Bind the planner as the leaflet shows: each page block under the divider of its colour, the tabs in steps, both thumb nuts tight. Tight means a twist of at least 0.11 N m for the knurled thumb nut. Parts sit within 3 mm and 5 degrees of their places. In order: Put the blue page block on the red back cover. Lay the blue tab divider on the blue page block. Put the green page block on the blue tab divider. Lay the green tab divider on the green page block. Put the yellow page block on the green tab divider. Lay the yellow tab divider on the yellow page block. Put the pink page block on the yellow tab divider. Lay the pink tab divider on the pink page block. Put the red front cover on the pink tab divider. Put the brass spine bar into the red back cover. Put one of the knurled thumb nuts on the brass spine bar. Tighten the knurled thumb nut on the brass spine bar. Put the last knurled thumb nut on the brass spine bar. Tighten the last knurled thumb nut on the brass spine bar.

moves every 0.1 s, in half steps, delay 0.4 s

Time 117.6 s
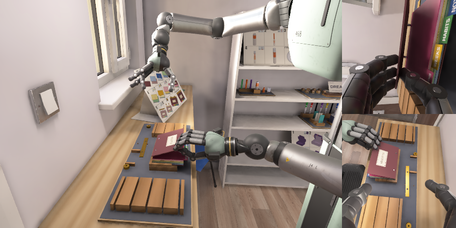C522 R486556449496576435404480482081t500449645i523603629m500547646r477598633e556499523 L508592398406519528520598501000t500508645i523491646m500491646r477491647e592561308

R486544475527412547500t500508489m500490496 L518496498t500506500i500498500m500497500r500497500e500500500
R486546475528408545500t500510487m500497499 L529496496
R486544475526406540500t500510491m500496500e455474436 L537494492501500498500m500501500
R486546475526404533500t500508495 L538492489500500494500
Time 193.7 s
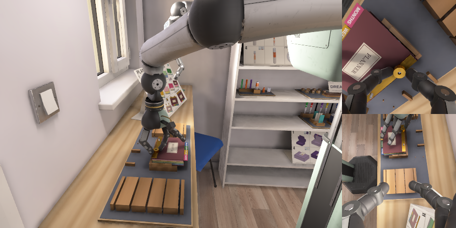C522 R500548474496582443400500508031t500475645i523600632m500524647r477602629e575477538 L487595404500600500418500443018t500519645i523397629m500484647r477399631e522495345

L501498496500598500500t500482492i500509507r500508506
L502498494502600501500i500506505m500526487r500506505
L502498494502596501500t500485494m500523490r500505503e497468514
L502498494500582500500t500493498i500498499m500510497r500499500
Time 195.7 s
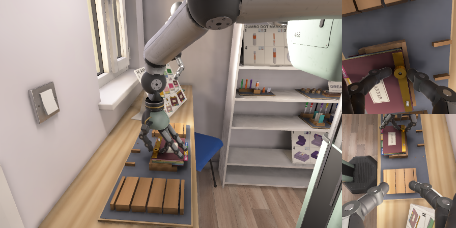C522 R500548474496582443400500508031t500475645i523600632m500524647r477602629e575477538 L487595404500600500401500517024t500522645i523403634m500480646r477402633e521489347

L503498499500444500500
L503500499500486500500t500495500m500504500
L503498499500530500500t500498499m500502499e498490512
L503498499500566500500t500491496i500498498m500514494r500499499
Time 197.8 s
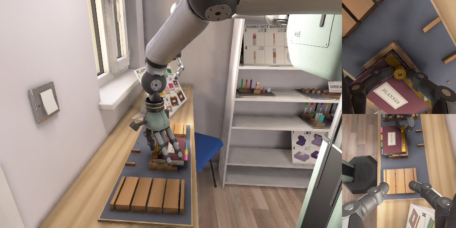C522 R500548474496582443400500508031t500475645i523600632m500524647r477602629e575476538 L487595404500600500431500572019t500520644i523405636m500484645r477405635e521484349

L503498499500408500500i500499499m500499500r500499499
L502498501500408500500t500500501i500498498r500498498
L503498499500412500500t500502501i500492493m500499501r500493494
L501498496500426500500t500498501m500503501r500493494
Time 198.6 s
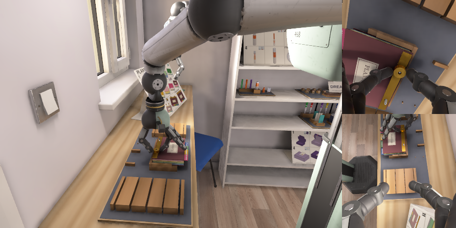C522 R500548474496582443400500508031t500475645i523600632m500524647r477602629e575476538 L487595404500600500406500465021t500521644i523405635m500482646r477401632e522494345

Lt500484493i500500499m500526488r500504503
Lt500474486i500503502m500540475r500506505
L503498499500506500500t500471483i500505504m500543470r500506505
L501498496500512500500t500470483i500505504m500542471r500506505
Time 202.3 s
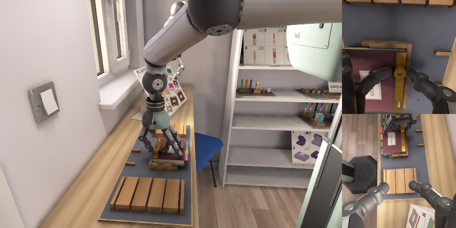C522 R500548474496582443400500508031t500475645i523600632m500524647r477602629e575477538 L488595404500600500400500502023t500521644i523416643m500480646r477416643e521491346

L503498499500462500500t500496500
L503498499500482500500t500495500m500505500
Lt500495500m500505500
L503498497500500500500t500498499m500503499
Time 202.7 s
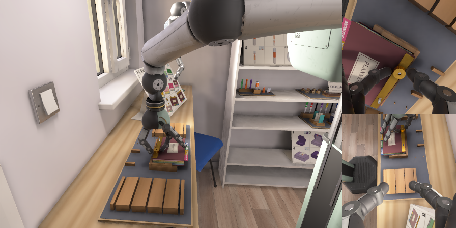C522 R500548474496582443400500508031t500475645i523600632m500524647r477602629e575477538 L488595404500600500411500455022t500522645i523402633m500481646r477400632e522495345

Lt500487494i500501500m500521490r500499499
L503500499500502500500t500476487i500503503m500536478r500502501
L503500499500508500500t500470483i500506505m500542470r500505504
L503498497500514500500i500506505m500541472r500505504
L503496497500520500500i500506505m500541472r500504503
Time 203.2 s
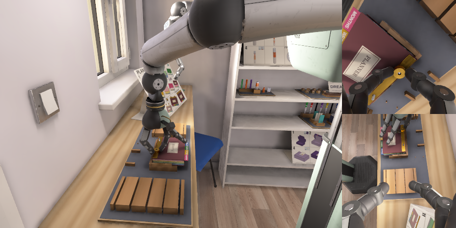C522 R500548474496582443400500508031t500475645i523600632m500524647r477602629e575477538 L488595404500600500415500448015t500518645i523400631m500485646r477401633e522495345

L503496497500526500500i500506504r500503502
L503498497499534502500
L503498497499538502500
L503498497500530500500t500472485i500499499r500502501
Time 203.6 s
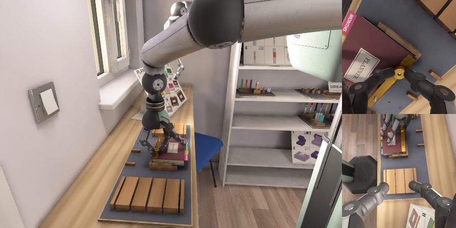C522 R500548474496582443400500508031t500475645i523600632m500524647r477602629e575477539 L488595404500600500410500456012t500516644i523406637m500486645r477408638e522495345

L501496496500518500500e499492508
L503498497500498500500r500503502
Lr500504502
hold
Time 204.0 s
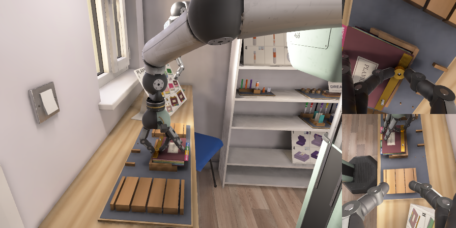C522 R500548474496582443400500508031t500475645i523600632m500524647r477602629e575477539 L488595404500600500402500479012t500516644i523415642m500486645r477411640e522493346

hold
Lr500503501
Lr500504502
L503498497500508500500
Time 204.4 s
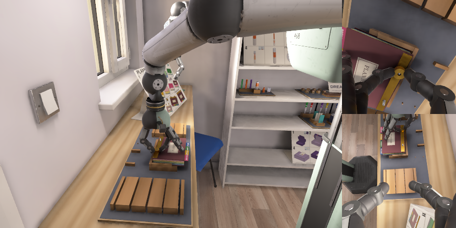C522 R500548474496582443400500508031t500475645i523600632m500524647r477602629e575477539 L488595404500600500403500478012t500516644i523416643m500486645r477416642e521493346

L503498497500516500500r500504502
L503498497500522500500
L503498497499522502500
L503498497499514502500
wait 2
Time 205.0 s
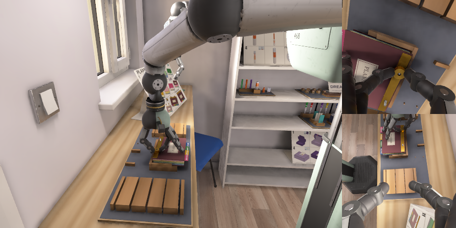C522 R500548474496582443400500508031t500475645i523600632m500524647r477602629e575477539 L488595404500600500401500485012t500516644i523416643m500486645r477420645e521492346

L503498497502506501500
L503498497502518501500
L503498497500520500500
L503498497500512500500
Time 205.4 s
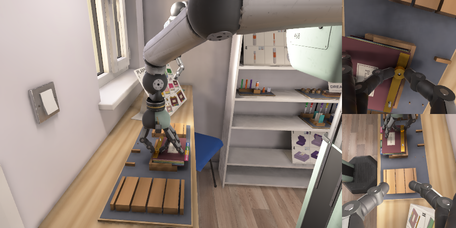C522 R500548474496582443400500508031t500475645i523600632m500524647r477602629e575477539 L488595404500600499400499493012t500516644i523416643m500486645r477422645e521492346

hold
hold
R494510498506490507500 L503498497500500500500t500477488m500535479
R485524499512476513500 L503496497500496500500t500491496i500498499m500515494
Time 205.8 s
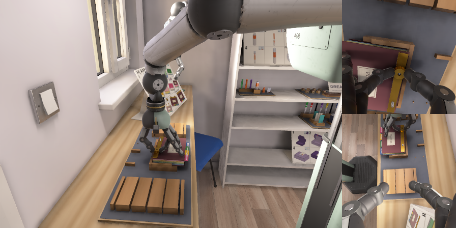C522 R500548474496582443400500508031t500475645i523600632m500524647r477602629e575477539 L488595404500600500400500503012t500516644i523416643m500486645r477422645e521491346

R474546497520458520500 L503496497500494500500t500501500i500499500m500500501
R460566498530442528500 L501496496500494500500m500499500
R452580497536430530500e414486432 L501496496
R447588499537418531500e410488420 Lt500500499i500501500m500500499
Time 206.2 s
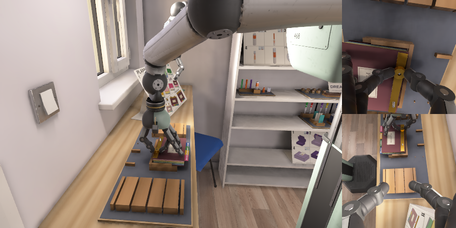C522 R499550474496583445400496502031t500475645i523600632m500524647r477602629e572477537 L488595404500600500400500502013t500517644i523416643m500486645r477422645e521491346

R444590501539414527500e408498404 L503488497t500502500i500497498m500497500r500496498
R446592501538412523500e412508392 L503476497t500506500i500492495m500493500r500490495
R451584501536416518500e425528397 L505462487504500501500t500507500i500487491r500486492
R457574501532426512500e440544405 L508450473509500499500t500504500i500487490r500486492
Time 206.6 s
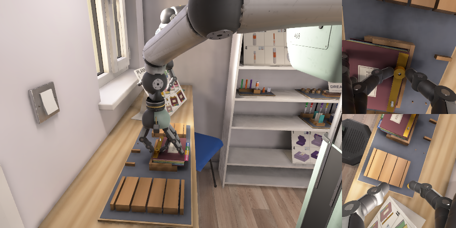C522 R489566475500593463413482454031t500475645i523600632m500524647r477602629e555474523 L488595404500600500400500499017t500519644i523416643m500484646r477422645e521491346

R469554497523446507500e457544426 L509434454517502500500t500501500i500491493r500488492
R482534496516466504500e472532449 L513430437522504498500t500500501i500492494r500490492
R493514497509482504500e485518471 L513422424529504498500i500493494r500493494
L515426420530506499500
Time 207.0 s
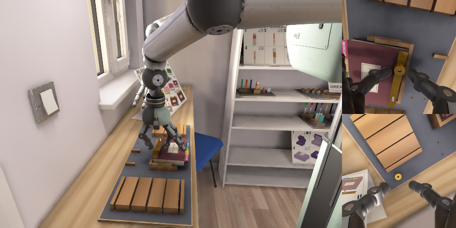C522 R477585476501599490462491408031t500475645i523600632m500524647r477602629e540479502 L488589402500600502400500499028t500524644i523407637m500478646r477411640e521487339

L516426416530506499500i500496496
L516426418531506497500
L514424418531506497500r500496496
L512428421531506497500i500498498
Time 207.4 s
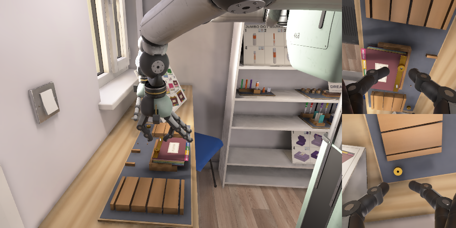C522 R473592476501600500484500401031t500475645i523600632m500524647r477602629e537483496 L490574388500598519400500501030t500525645i523401633m500477646r477402633e528481310

L511432425529504498500
R504500501 L512440434524504498500
L510458455518504498500i500498498
L506472472511502498500i500495496
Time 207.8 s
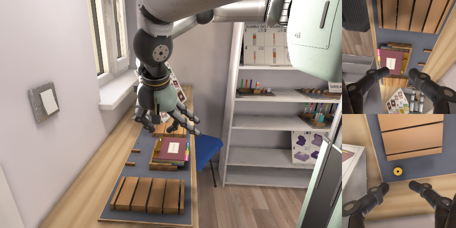C522 R473592476500600500484500401031t500475645i523600632m500524647r477602629e537483496 L493558371502591541400500506030t500525645i523401633m500477646r477401633e545479286

L502486488r500496496
L503494499
L503498503500500500500
Li500498498
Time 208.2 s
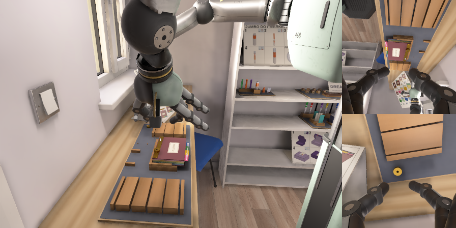C522 R473592476500600500483500401031t500475645i523600632m500524647r477602629e537483496 L495546358504583556400499509030t500525645i523403634m500477646r477402633e555479276

Lr500496496
hold
R503498503 Li500497498
L502498505
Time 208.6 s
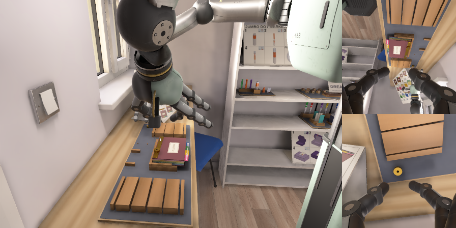C522 R473592476500600500483500401031t500475645i523600632m500524647r477602629e537483496 L495545357505582557400500509030t500525645i523399631m500477646r477402633e556479276

R503498503 Li500498498r500496496
hold
hold
hold
R504512501 Lr500496496
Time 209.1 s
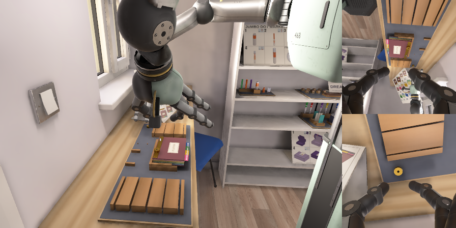C522 R473592477500600500483500401031t500475645i523600632m500524647r477602629e537483497 L495545358505582557400500509030t500525645i523398629m500477646r477402633e556479276

R504526500
R504542500
R504550500e497550486
R504548501e499550487 Lr500496497
R504540501e497536484 Le492494504
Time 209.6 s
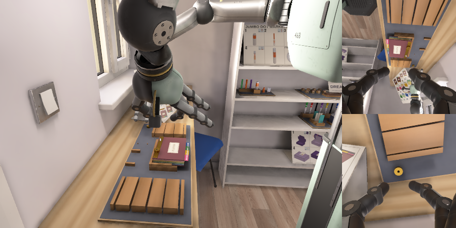C522 R473594477500600500483500401031t500475645i523600632m500524647r477602629e536485496 L495545358505582557400500509030t500525645i523397629m500477646r477403634e556479276

R502524501499500502500
R504512500 Lr500496496
hold
Lr500496497
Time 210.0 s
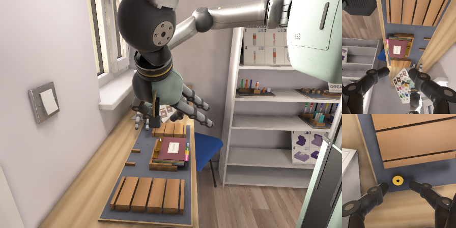C522 R474604476500600500483500401031t500475645i523600632m500524647r477602629e536494494 L495545358505582557400500509030t500525645i523397629m500477646r477402633e556479276

hold
hold
R502500501500504500500t500504500i500503497m500497500 Lr500499499
R502498501500506500500t500505500m500495500
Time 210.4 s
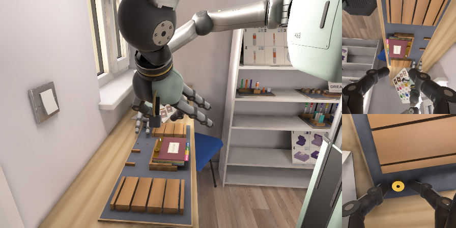C522 R474607476500600500483500401031t500475645i523600632m500524647r477602629e536495494 L495545358505582557400500509030t500525645i523397629m500477646r477401632e556478276

R504498501500506500500t500505500
R504498501500506500500t500505500m500495500
R504498501499502502500t500505500m500495500
R502498501499496502500t500503500m500498500
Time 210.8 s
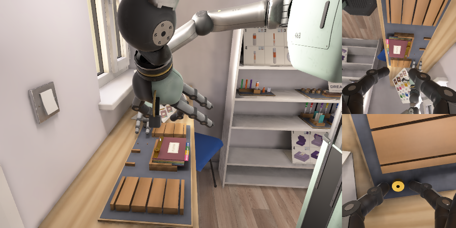C522 R474607476500600500482500402029t500476645i523599632m500523647r477602629e536495493 L495545358505582557400500509030t500525645i523397629m500477646r477397629e556478276

R502498501498494499500t500508497i500502498m500489496r500498502
R502498501498494499500t500516493i500499500m500476489r500494505
R504492501500496500500t500521490i500496503m500469483
R504484501t500519491i500495504m500472485r500494505
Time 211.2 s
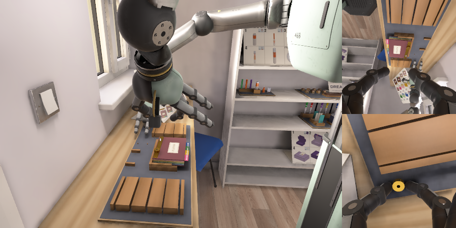C522 R474606476499600500479500402018t500481645i523599632m500517647r477602629e536495494 L495545358505582557400500509030t500525645i523397629m500477646r477398629e556478276

R504470501t500519492i500496503m500473486r500494505
R504456501i500498502r500494505
R503444497500498500500i500498501r500493505
R506442489500494500500
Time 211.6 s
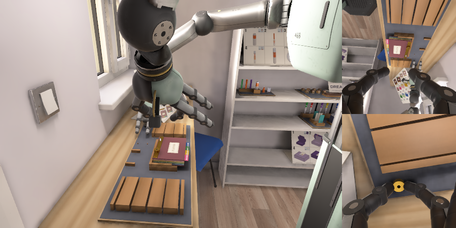C522 R474606476500600500483500401013t500483644i523594637m500514646r477597634e536494494 L495545358505582557400500509030t500525645i523397629m500477646r477398629e556478276

R510450474500486500500t500518492i500498501
R514466456500478500500i500496502r500498501
R517482436500470500500i500495503m500473487r500498501
R521492422500464500500i500495503m500474487r500497501e484484462
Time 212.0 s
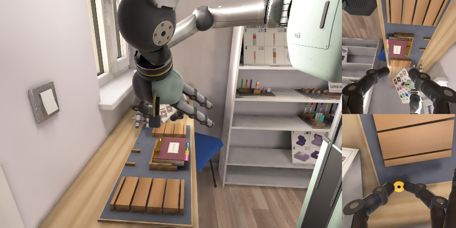C522 R474596476500600500484500401013t500484644i523589640m500514646r477591639e537487497 L495545358505582557400500509030t500525645i523397629m500477646r477398629e556478276

R523498415500462500500i500495502r500496502
R523498415500460500500t500517493i500497501r500496502
R522500419500462500500i500498501r500495503
R520498418500462500500i500496502
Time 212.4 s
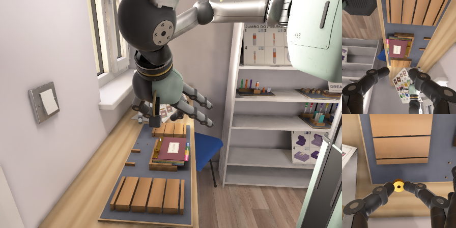C522 R476590465499600500503500400013t500484644i523585642m500515646r477587641e536482494 L495545358505582557400500509030t500525645i523397629m500477646r477398629e556478276

R522498419500460500500
R522500419500460500500
R522500425500464500500
R519500437500470500500m500475488e492498452
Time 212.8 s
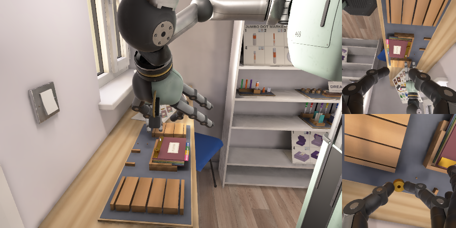C522 R481590446500600500532500405013t500484644i523582644m500515646r477582643e533481484 L495545358505582557400500509030t500525645i523397629m500477646r477398629e556478276

R513498454497478501500e496494458
R509498471498486499500e497500473 L503498503
R507498488500494500500e498502482
R504500500500498500500
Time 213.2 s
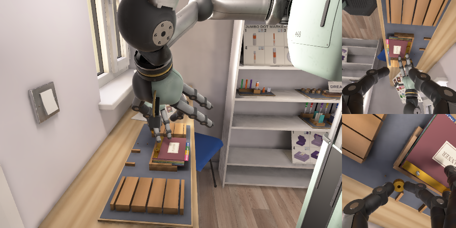C522 R485590428500600500557500418013t500484644i523578645m500515646r477581644e530480473 L495545357505582557400500509030t500525645i523397629m500477646r477398629e556478276

hold
hold
R509500505t500516493
R515502510
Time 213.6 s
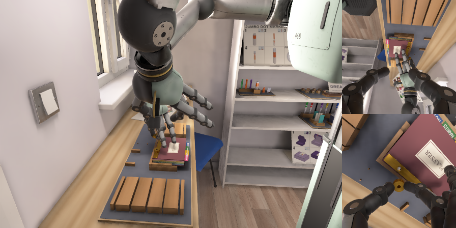C522 R486590422500600500564500424013t500484644i523578645m500515646r477581644e530479470 L495545358505582557400500509030t500525645i523397629m500477646r477398629e555478276

R519506513
R520510516
R515512512
R511510506
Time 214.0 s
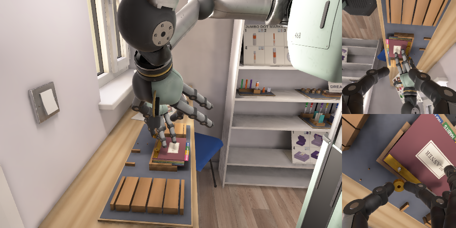C522 R487591423500600500565500424013t500484644i523578645m500515646r477581644e530479471 L495545358505582557400500509030t500525645i523397629m500477646r477398629e556478276

R506508502
R506510502
R505512504
R505512504
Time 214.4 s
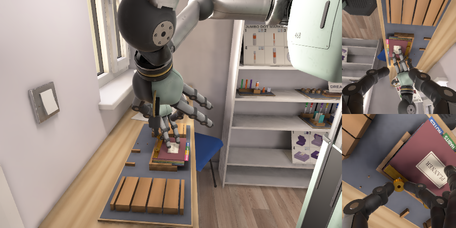C522 R490593425500600500565500424013t500484644i523578645m500515646r477580644e531480474 L495545358505582557400500509030t500525645i523397629m500477646r477398629e556478276

hold
R502502501
hold
hold
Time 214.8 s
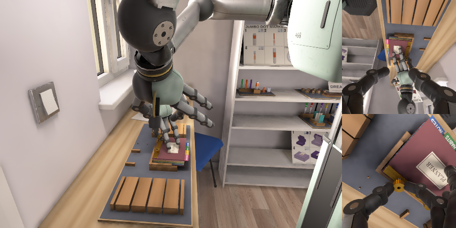C522 R490594425500600500565500424013t500484644i523578645m500515646r477580644e530482474 L495545357505582557400500509030t500525645i523397629m500477646r477398629e555478276

R502498501
hold
hold
hold
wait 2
